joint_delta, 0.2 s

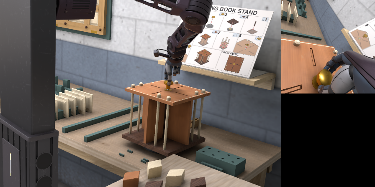R joints 71 44 -111 99 49 -25 29, 472 -97 284, 0 0 -100, 65 76 0, 31, tips 12 18 104, 20 62 105, 5 62 105, -8 35 47, -18 34 43. Torso joints 921. Base. Camera -729 -1256 696, 65 71 -27, 75 -66 6

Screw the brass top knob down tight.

R440512577524402426612485t504512497i499494499m500494498r500501499l500501500 B500500500
